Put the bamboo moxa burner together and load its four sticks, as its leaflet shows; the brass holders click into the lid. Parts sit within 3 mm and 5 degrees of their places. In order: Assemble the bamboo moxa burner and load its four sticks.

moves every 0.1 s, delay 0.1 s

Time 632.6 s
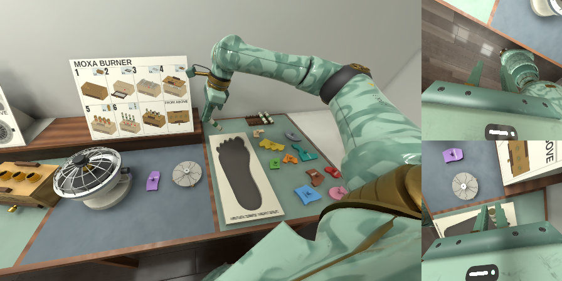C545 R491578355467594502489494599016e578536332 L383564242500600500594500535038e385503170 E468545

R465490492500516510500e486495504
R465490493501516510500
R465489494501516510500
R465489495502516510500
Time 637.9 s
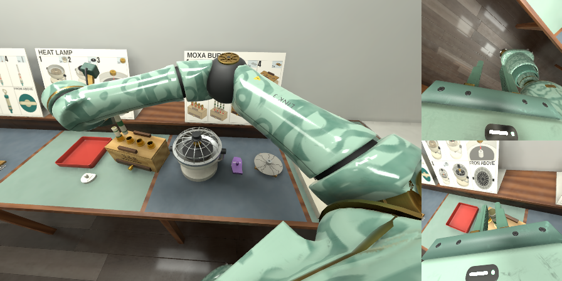C545 R418567350466552578591500541016e508529322 L383564242500600500594500535038e385503170 E468545

R501511498
hold
hold
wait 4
R496501507e497499498
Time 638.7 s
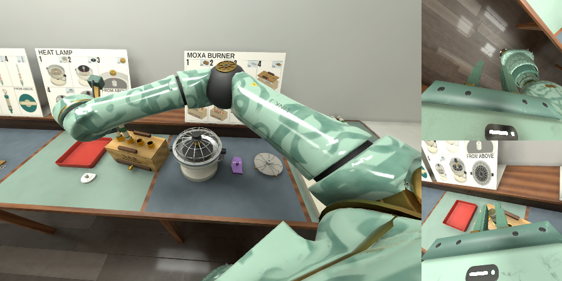C545 R418571349465552578591500541016e507532323 L383564242500600500594500535038e385503170 E468545

R492504513e494501496
R494507509
R498510503
R500511500
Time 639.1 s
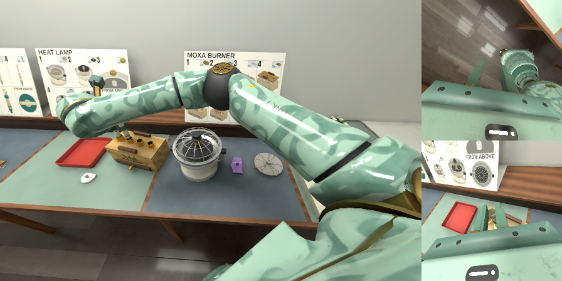C545 R416573353466553578591500541016e506533321 L383564242500600500594500535038e385503170 E468545

R500511500
R500512500
R501515499
R501518499
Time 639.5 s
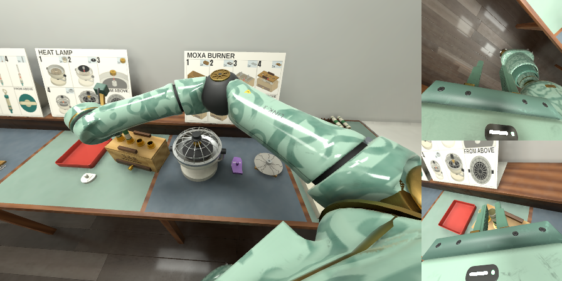C545 R415579353465552578591500541016e505536321 L383564242500600500594500535038e385503170 E468545

R500519500
R500516500
R501510500
R501505499
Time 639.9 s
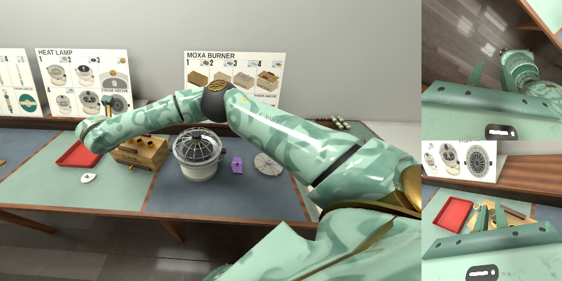C545 R415586353465552578591500541016e505541321 L383564242500600500594500535038e385503170 E468545

hold
hold
hold
R501499500500500500513
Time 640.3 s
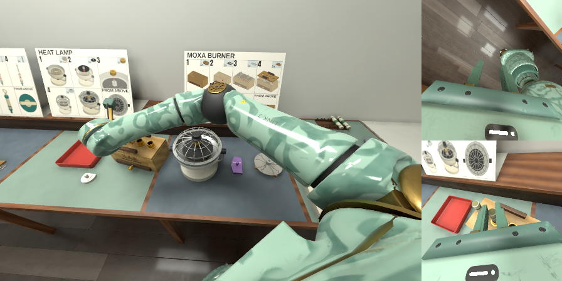C545 R416588353465552578591500541016e505542321 L383564242500600500594500535038e385503170 E468545

hold
hold
hold
R501493497
R504481492500499499500e502485502
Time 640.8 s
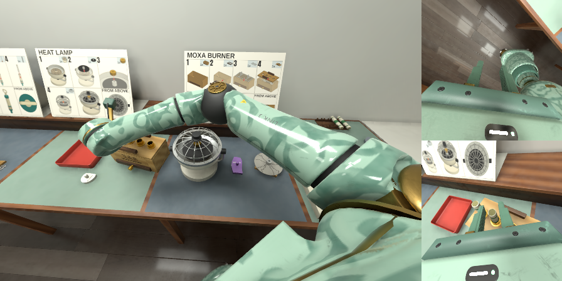C545 R416588353465552578591500541029e505542321 L383564242500600500594500535038e385503170 E468545

R510473493499496498500
R517471499496490495500
R521471504495486492500
R523472506495485492500
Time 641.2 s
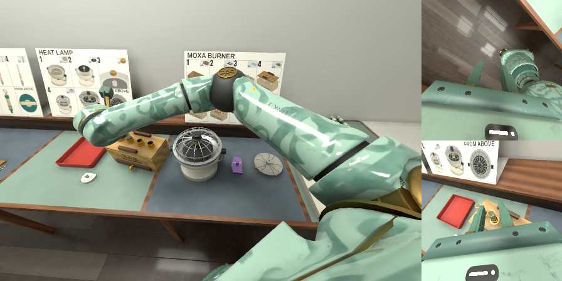C545 R420578351462556574588497548029e511534325 L383564242500600500594500535038e385503170 E468545

R523472506494484492500
R523471505494484492500
R523471505495484492500
R524471505495484492500
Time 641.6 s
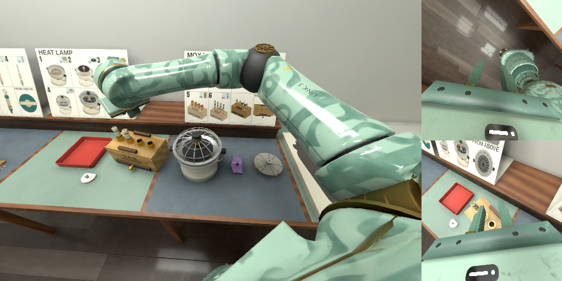C545 R429566354453566559573492567029e527526332 L383564242500600500594500535038e385503170 E468545

R524471505494484492500
R524471505494483492500
R525470505494483492500
R525472505495484491500
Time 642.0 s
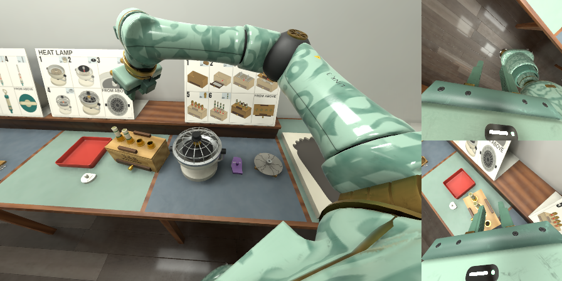C545 R440553356449576541554490584029e540521334 L383564242500600500594500535038e385503170 E468545

R526473506495484491500
R528474506495484491500
R529476507496484491500
R530478507497484491500
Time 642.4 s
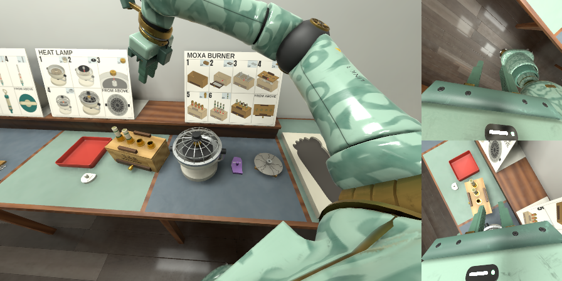C545 R451541359452585523530491595029e546517333 L383564242500600500594500535038e385503170 E468545

R531480508498484491500
R533481508498484490500
R534484509499484490500
R534486510500484491500
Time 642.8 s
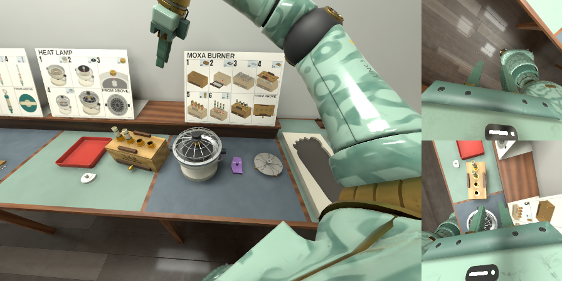C545 R465532362460591509505493600029e547513332 L383564242500600500594500535038e385503170 E468545

R535488510500484491500
R537490511501484490500
R537493511502484490500
R538494512503483490500
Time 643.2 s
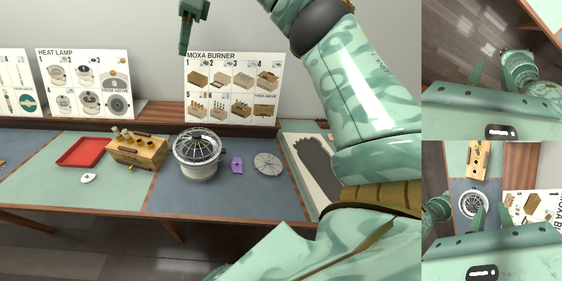C545 R480527367471596501480493598029e548509331 L383564242500600500594500535038e385503170 E468545

R539496512503484491500
R539498512504484491500
R540499514505484491500e515491495
R540500515505485491500e517486492
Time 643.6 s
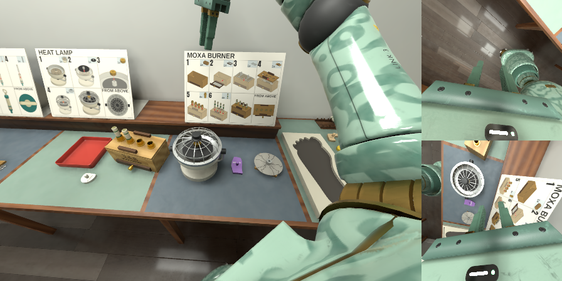C545 R496525372484599500455492589029e552507330 L383564242500600500594500535038e385503170 E468545

R540499513505485492500e517488494
R539499512505484492500e518496496
R540499514506484492500e518500498
R539499514506484493500e520500497
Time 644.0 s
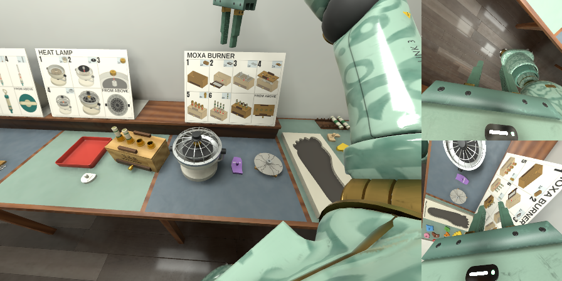C545 R514525378496600506434493575029e560503327 L383564242500600500594500535038e385503170 E468545

R539498514507484493500e522502497
R539498514507485494500e523507498
R539498514507485494500e523508498
R538498515508484494500e523509498
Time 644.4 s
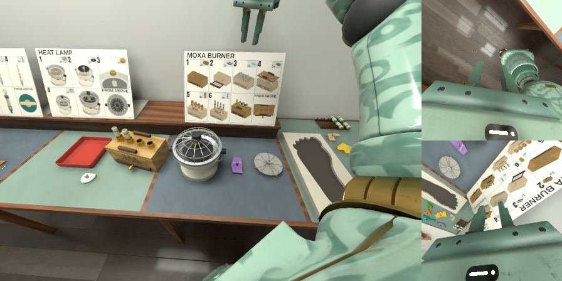C545 R531524385503599516417494556029e570504326 L383564242500600500594500535038e385503170 E468545

R537497515508484495500
R538498515508484496500
R537497515509484496500
R537497514509484496500
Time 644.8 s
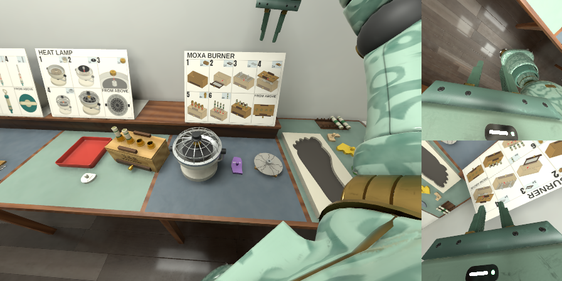C545 R548524392505596528406495533029e580510326 L383564242500600500594500535038e385503170 E468545

R536497514509484497500
R535496514509484497500
R535496514509484497500
R535496514509484498500
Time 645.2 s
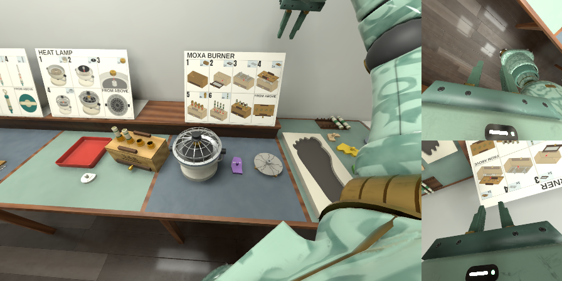C545 R564522399500591541400497508029e588517324 L383564242500600500594500535038e385503170 E468545

R530496512508487498500
R523497509507490498500
R514498505504494499500
hold
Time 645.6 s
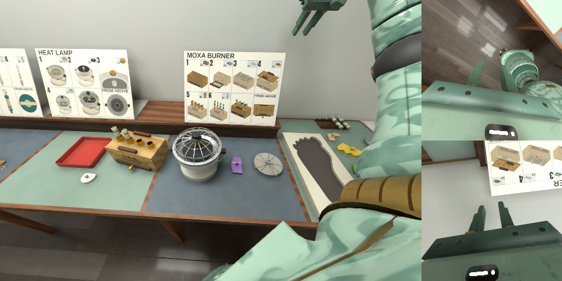C545 R577521404493586551401500488029e593521323 L383564242500600500594500535038e385503170 E468545

R500499500501499500500
hold
hold
B499498499
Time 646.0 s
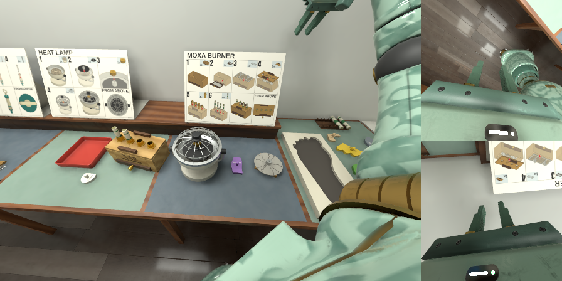C545 R578521405492585552401500485029e594521322 L383564242500600500594500535038e385503170 E468545

B498493497
B495486493
B492479489
B490472486
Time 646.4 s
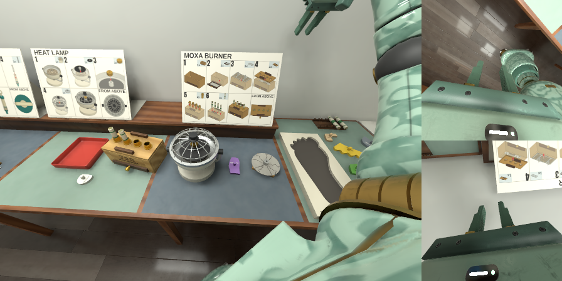C545 R578521405492585552401500485029e595521322 L383565242500600500594500535038e386503170 E468545

B488467484
B486462482
B484458479
B483456478
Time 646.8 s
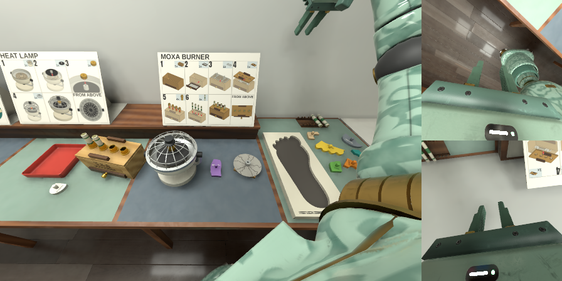C545 R578521405492585552401500485029e594521322 L383564242500600500594500535038e385503170 E468545

B483455478
B484456478
B484457479
B485460480
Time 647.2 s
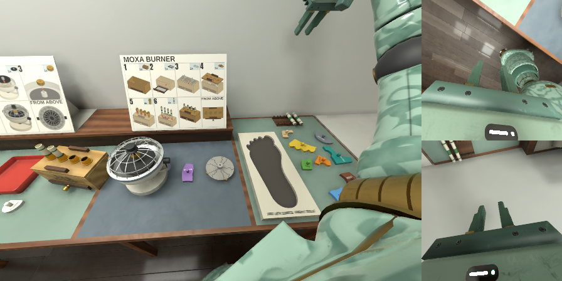C545 R578521405492585552401500485029e594521322 L383564242500600500594501535038e385503170 E468545

B487465482
B489470485
B491476488
B494483492
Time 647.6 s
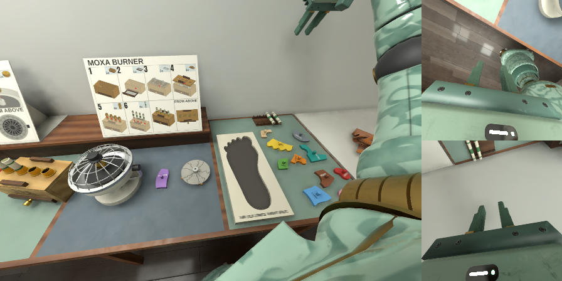C545 R578521405492585552401500485029e594521322 L383564242499600500594501535038e385503170 E468545

B497490496
hold
hold
hold
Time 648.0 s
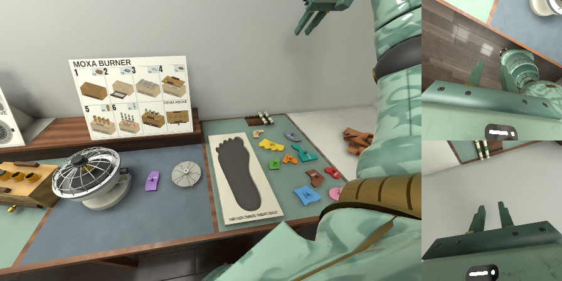C545 R578521405492585552401500485029e594521322 L383564242499600500594501535038e385503170 E468545

hold
hold
hold
hold
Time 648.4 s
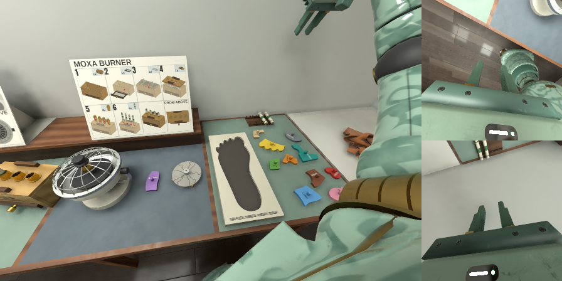C545 R578521405492585552401500485029e594521322 L383564242500600500594501535038e385503170 E468545

R500513499
R500529500
R500541501
R499549500
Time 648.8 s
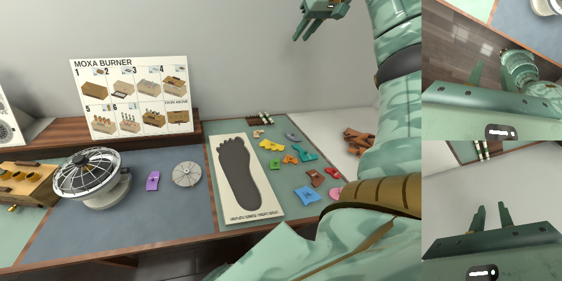C545 R578527405492585552401500485029e597525321 L383564242500600500594500535038e385503170 E468545

R499553499
R500553500
R499553500
R499553500
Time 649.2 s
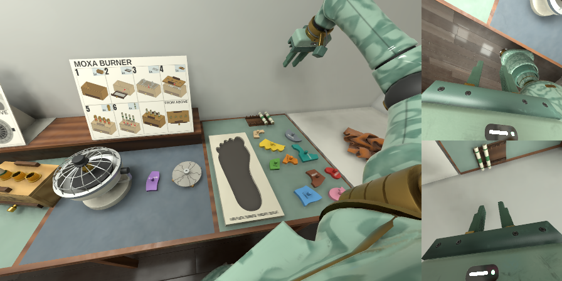C545 R578550405493585552401500486029e606535316 L383564242500600500594500535038e385503170 E468545

R499554500
R499554500
R499552500
R499553499
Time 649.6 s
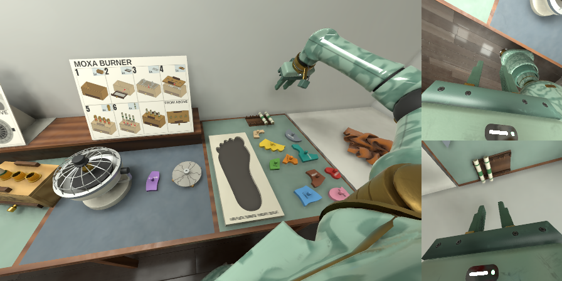C545 R577574405493585552401500485029e610539311 L383564242500600500594500535038e385503170 E468545

R500553500500501500500
R500553500
R499552500
R499550500
